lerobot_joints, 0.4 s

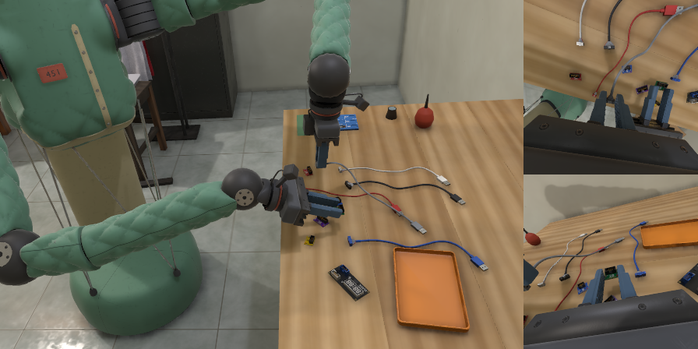R joints 58 7 -68 86 -138 36 15, 846 344 55, 46 81 -37, 87 -50 -1, 24. L joints 113 60 -120 105 102 -77 101, 746 388 109, -4 -6 -100, 86 -50 0, 16. Torso joints 573. Camera 1389 -138 711, -69 39 -61, 55 83 -8
{"right_j1.pos": 58.2, "right_j2.pos": 7.1, "right_j3.pos": -68.0, "right_j4.pos": 86.4, "right_j5.pos": -137.8, "right_j6.pos": 35.6, "right_j7.pos": 14.9, "right_grip.pos": 22, "left_j1.pos": 113.3, "left_j2.pos": 59.9, "left_j3.pos": -119.9, "left_j4.pos": 105.3, "left_j5.pos": 102.4, "left_j6.pos": -77.0, "left_j7.pos": 100.6, "left_grip.pos": 15, "t1.pos": 572.6}

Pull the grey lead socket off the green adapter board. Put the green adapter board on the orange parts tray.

{"right_j1.pos": 67.5, "right_j2.pos": 0.1, "right_j3.pos": -71.0, "right_j4.pos": 64.6, "right_j5.pos": -117.4, "right_j6.pos": 32.7, "right_j7.pos": -1.1, "right_grip.pos": 0, "left_j1.pos": 113.6, "left_j2.pos": 60.1, "left_j3.pos": -119.8, "left_j4.pos": 105.6, "left_j5.pos": 102.5, "left_j6.pos": -77.4, "left_j7.pos": 100.7, "left_grip.pos": 0, "t1.pos": 573.6}
